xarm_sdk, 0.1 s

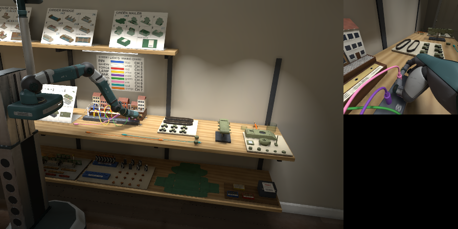R 529 543 41, -4 65 -76, 99 12 5, 1, tips 19 36 106, 20 58 107, 6 46 63. Base. Camera 1079 -1374 822, -12 93 -35, 99 15 4
arm.set_servo_cartesian([528.7, 543.4, 41.3, 176.6, -40.3, 99.1])
arm.set_gripper_position(11)
arm.move_thumb(19.3, 35.5, 106.5)
arm.move_index(20.1, 58.1, 107.5)
arm.move_middle(6.3, 45.6, 62.6)
base.move(0.0, 0.0, 0.0)

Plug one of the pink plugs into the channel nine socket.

arm.set_servo_cartesian([529.2, 541.4, 33.1, 176.9, -40.1, 98.9])
arm.set_gripper_position(0)
arm.move_thumb(20.2, 54.2, 95.6)
arm.move_index(21.3, 41.9, 97.2)
arm.move_middle(6.3, 45.5, 62.7)
base.move(0.3, 0.0, 0.0)
